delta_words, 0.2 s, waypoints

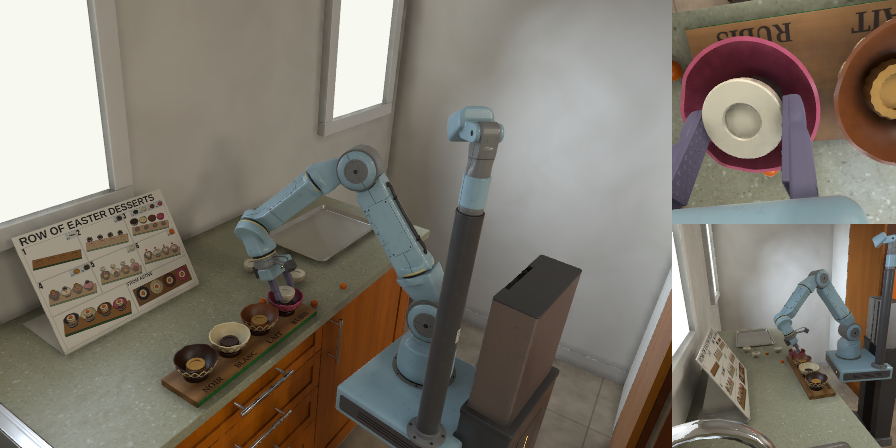R -94 801 1200, 38 90 -21, -48 0 -88, 51. Base. Camera 884, 3 43 90, 100 -7 0

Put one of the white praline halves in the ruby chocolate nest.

R down 4 tipaway 0 close 4 B500500500
